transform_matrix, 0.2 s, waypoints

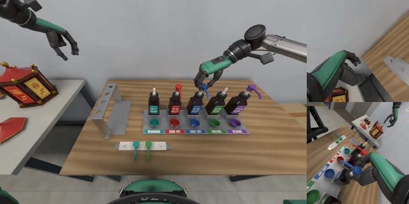R 494 -228 224, -1 4 -100, -4 100 4, 15, tips 15 31 124, 24 61 125, 6 61 125, -10 43 56, -22 42 51. L 584 366 334, 0 -1 -100, -98 21 0, 39, tips 15 -20 125, 24 -74 125, 6 -74 125, -10 -40 66, -21 -39 60. Base. Head 0 41. Camera 126 0 520, 68 0 -73, 0 -100 0
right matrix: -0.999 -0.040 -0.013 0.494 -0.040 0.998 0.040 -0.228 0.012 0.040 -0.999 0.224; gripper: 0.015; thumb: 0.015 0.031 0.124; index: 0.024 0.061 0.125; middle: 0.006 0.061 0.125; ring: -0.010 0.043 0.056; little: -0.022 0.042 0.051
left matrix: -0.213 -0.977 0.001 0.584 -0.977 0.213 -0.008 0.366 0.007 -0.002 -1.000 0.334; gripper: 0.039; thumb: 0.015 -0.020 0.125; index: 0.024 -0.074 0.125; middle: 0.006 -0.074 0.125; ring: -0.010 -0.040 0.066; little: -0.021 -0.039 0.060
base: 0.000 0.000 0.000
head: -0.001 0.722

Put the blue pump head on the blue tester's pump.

right matrix: -0.999 -0.040 -0.028 0.494 -0.041 0.998 0.040 -0.228 0.026 0.041 -0.999 0.217; gripper: 0.000; thumb: 0.018 0.054 0.115; index: 0.022 0.048 0.121; middle: 0.005 0.049 0.119; little: -0.021 0.041 0.052
left matrix: -0.213 -0.977 -0.001 0.585 -0.977 0.213 -0.008 0.366 0.008 -0.001 -1.000 0.333; thumb: 0.015 -0.020 0.124; middle: 0.007 -0.074 0.125
